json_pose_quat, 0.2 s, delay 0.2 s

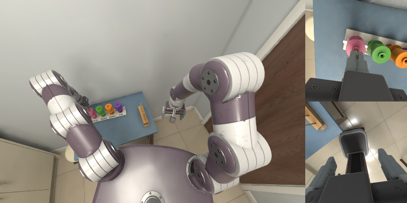R 341 -78 290, 0 0 -100, 0 -100 0, 94. L 423 535 164, 14 5 -99, 39 -92 0, 4. Base. Camera 14 9 920, 56 5 -83, 9 -100 0
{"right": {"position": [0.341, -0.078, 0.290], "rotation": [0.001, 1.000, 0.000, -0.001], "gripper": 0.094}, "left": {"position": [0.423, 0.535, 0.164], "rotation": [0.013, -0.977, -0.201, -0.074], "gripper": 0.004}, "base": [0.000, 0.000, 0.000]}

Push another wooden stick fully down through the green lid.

{"left": {"position": [0.423, 0.535, 0.158], "rotation": [0.017, -0.977, -0.201, -0.074], "gripper": 0.022}}
